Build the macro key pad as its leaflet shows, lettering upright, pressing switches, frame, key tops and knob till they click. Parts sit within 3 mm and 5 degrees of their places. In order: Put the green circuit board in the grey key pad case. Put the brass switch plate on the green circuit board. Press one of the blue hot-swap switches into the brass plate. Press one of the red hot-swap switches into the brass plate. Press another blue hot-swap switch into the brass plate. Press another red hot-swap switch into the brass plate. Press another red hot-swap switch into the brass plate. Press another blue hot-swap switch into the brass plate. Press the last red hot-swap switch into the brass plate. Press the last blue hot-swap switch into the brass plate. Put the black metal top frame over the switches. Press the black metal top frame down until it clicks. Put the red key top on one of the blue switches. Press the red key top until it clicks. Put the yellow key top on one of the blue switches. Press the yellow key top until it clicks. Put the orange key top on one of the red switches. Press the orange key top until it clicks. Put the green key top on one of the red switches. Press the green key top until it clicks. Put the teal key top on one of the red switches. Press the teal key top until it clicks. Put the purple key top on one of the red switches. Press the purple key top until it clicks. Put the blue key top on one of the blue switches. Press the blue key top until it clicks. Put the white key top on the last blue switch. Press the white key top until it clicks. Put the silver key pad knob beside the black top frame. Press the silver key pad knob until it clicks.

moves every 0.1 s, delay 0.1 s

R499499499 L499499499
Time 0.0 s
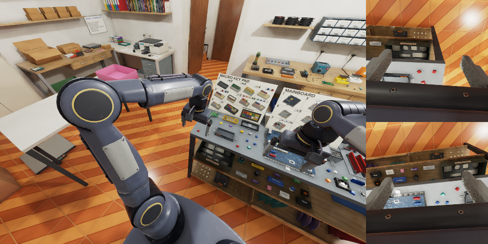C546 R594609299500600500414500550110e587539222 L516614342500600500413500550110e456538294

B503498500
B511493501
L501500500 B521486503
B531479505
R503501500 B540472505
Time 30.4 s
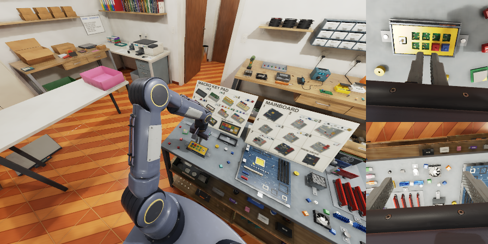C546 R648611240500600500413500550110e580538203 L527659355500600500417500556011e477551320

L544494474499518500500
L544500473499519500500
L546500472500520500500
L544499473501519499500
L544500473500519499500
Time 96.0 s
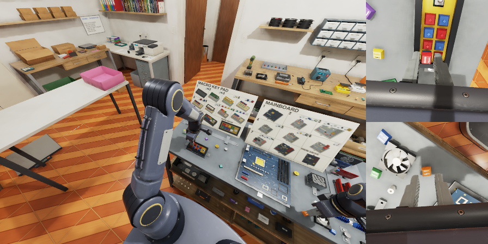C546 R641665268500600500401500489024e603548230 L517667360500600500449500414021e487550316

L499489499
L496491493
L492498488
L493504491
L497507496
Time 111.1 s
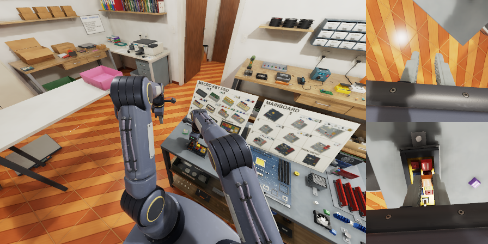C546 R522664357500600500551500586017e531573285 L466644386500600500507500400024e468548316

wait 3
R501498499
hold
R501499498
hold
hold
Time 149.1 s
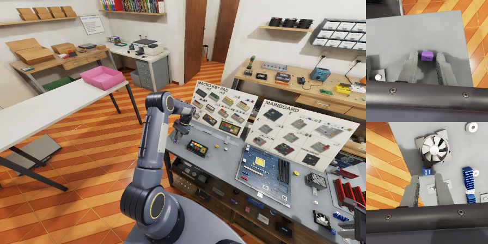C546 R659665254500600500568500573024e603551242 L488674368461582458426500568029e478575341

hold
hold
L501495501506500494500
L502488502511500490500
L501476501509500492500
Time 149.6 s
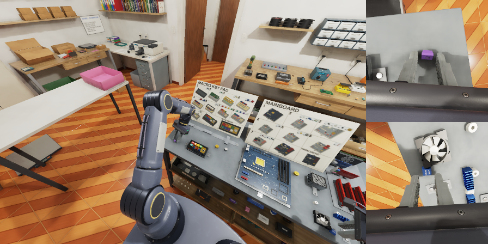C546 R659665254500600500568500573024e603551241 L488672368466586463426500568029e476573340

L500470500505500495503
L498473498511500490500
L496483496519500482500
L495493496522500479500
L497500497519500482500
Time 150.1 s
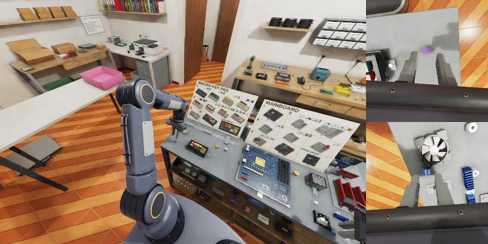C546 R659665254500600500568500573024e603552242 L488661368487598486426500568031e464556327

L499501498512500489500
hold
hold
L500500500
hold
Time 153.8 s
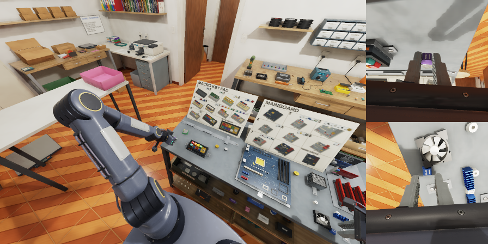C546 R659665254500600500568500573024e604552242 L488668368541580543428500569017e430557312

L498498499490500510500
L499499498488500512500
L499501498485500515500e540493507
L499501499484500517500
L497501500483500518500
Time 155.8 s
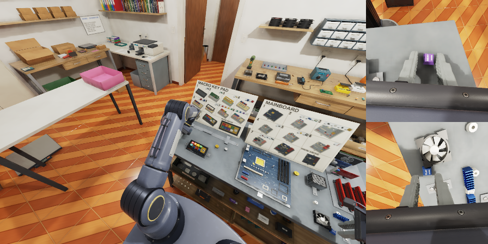C546 R659665254500600500568500573024e603551242 L487673368446564445428500570029e495587343

L501496501508500491500
L502490503516500484500
L502479502513500488500
L501474499505500494503
L499474498507500493500
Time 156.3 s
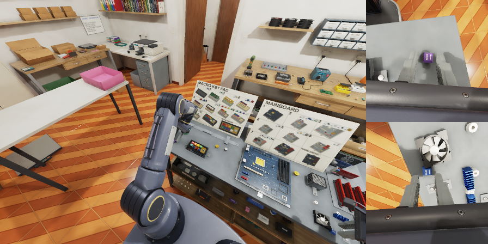C546 R659664254500600500568500573024e603551242 L488669369457579456428500570029e489573338

L496477497513500487500
L496487497521500479500
L498498498527500474500
L500502499524500476500
L500502500519500481500
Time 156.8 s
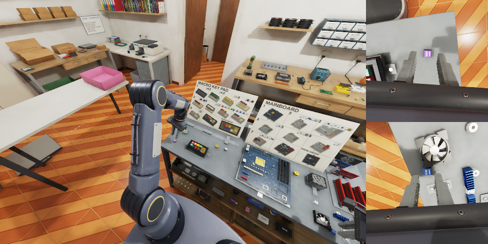C546 R659665254500600500568500573024e603551242 L487661368482597482428500570032e472553323

L500501500510499490500
hold
hold
hold
hold
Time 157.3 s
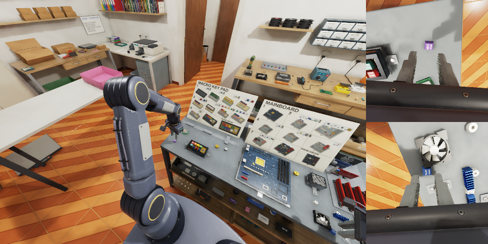C546 R659665254500600500568500573024e603552242 L488661368500600500428500569032e463548317

hold
L499500500
L498500500
L498500499
L499500499
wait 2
L499500499500513500492
L499502500500527500500
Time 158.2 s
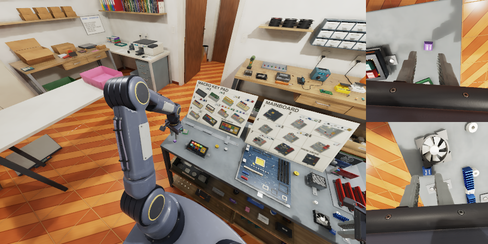C546 R659665254500600500568500573024e603552242 L487662368500600500428500569032e463548317

L498503500500537499500
L498503500500543499500
L498503500501546500500
L499504500501547500500
L499504500500547500500
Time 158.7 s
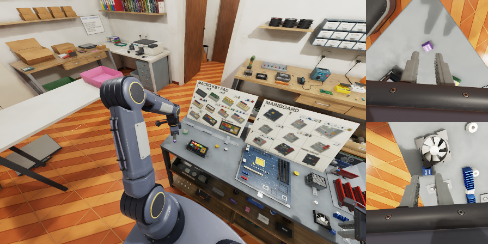C546 R659665254500600500568500573024e603552242 L487663368500600500487500599024e459550319

L499504500500546500500
L499504500500543500500
L498507500500536500500
L499516500500522500500
L499523500500508499500
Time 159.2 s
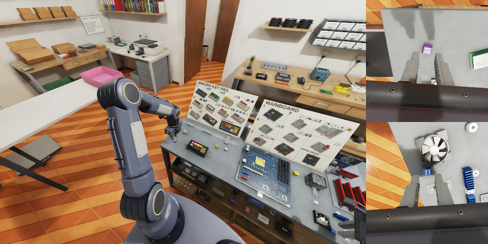C546 R659665254500600500568500573024e603552242 L486666368500600500562500578024e455553322

L499522499
L499516499
L500508499
hold
hold
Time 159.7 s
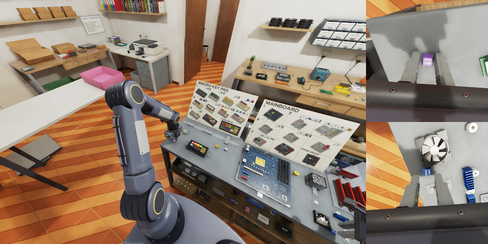C546 R659665254500600500568500573024e603552242 L486675368501600500568500574024e455558327

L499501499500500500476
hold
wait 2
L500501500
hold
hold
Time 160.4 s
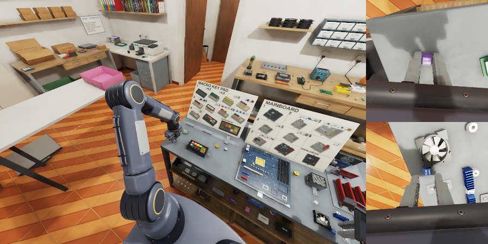C546 R659665254500600500568500573024e603552242 L486675369500600500568500574017e456558327

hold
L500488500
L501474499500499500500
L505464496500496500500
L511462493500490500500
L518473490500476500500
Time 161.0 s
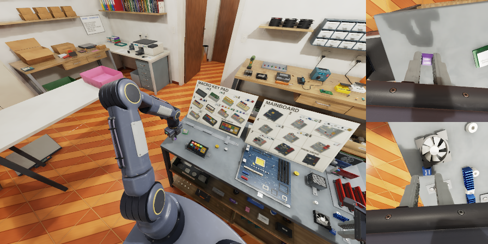C546 R659664254500600500568500573024e603552242 L487666368500600500566500575017e454553321

L523484488500462500500
L527494485499457500500
L529498484500455500500
L531500483500454500500
L532500483500454500500
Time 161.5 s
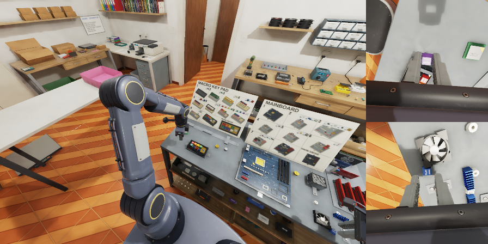C546 R659665254500600500568500573024e603552242 L500658362500600500507500600017e462548316

L532499483499454500500
L530499483499455500500
L529502484500455500500
L527505486501457500500
L518512490500472500500
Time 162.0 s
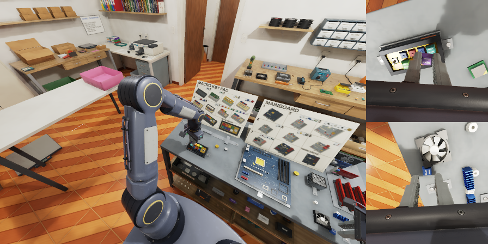C546 R659665254500600500568500573024e603552242 L517659353500600500430500572017e475547314

L509517494500488499500
L502512498500497499500
hold
L499500500
hold
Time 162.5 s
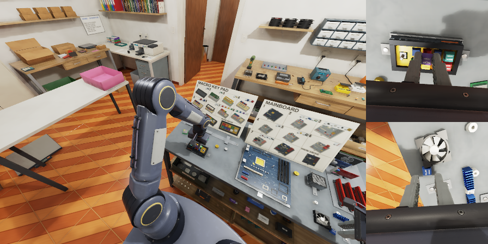C546 R659665254500600500568500573024e603552242 L522664350500600500414500551017e482548315

hold
L499503499
L499506499
L498507500
L499506500500500500510
L499503499500500500504
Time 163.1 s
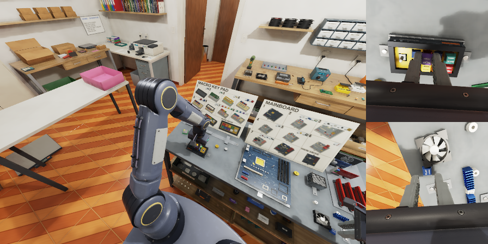C546 R659665254500600500568500573024e603552242 L522667351500600500414500551017e483549316

hold
hold
hold
hold
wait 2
L499494500
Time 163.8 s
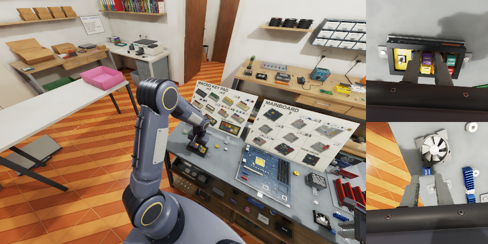C546 R659665254500600500568500573024e603552242 L522668350500600500414500551021e484550317

L500489499
L506491496
L511498494
L509504495
L503508498
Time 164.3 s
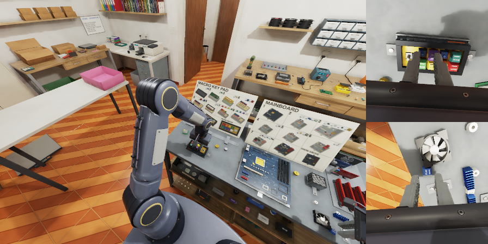C546 R659665254500600500568500573024e603552242 L526665349500600500414500551021e484549315

L499509500
L498511500
L498511500
hold
hold
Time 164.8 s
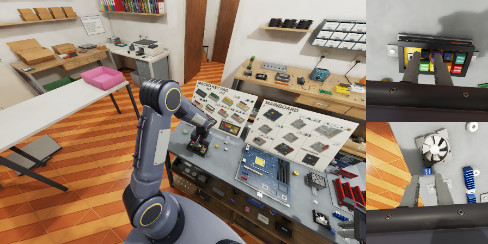C546 R659665254500600501568500573024e604552243 L526666350499600500414499551021e486550317

hold
L498497500
L495483501500500499504
L486468507
L474463514
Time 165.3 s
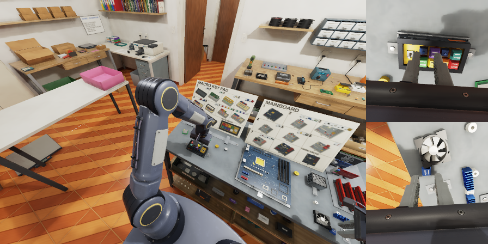C546 R659665254500600500568500573024e603552242 L525662349499600500414499551021e484548314

L464473522
L457484527
L454491528
L454492528
L454492528
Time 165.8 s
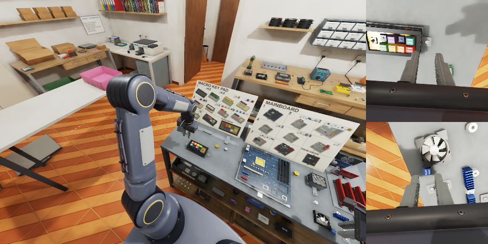C546 R659665254500600500568500573024e603552242 L505651362500600500414500551025e469545311

R499501499 L454491529
R499507499 L453492528
R500514500 L455493527
R500519499 L454492528
R500520500 L456492527
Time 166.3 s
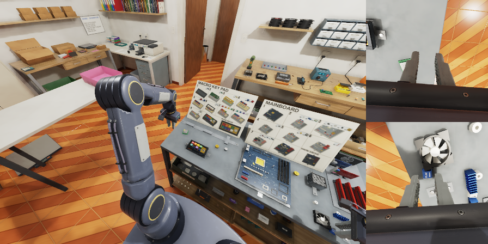C546 R659669254500600500568500573024e605553243 L480647378500600500414500551025e461546313

R499516499 L464494522
R500511499 L472495516
R499505499 L486497508
L495498502
hold
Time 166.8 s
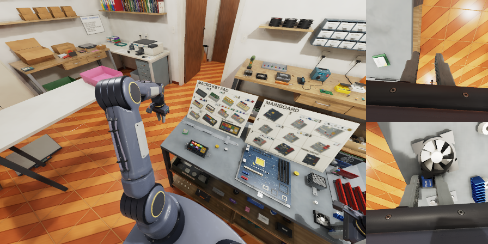C546 R659675254500600500568500573024e609557245 L466644386500600500414500551025e457549317

R500500500500500500476
hold
hold
hold
hold
hold
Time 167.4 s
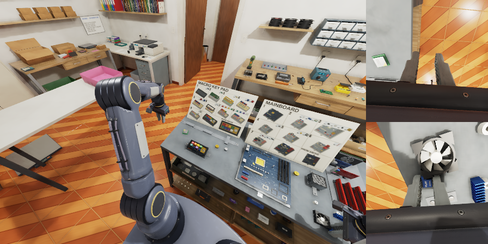C546 R659675254500600500568500573017e609557245 L466644386500600500414500551025e457549317

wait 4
R500500498 L500500500
hold
hold
L500499499
hold
R500498499
R500486499
R499471500
R496458502
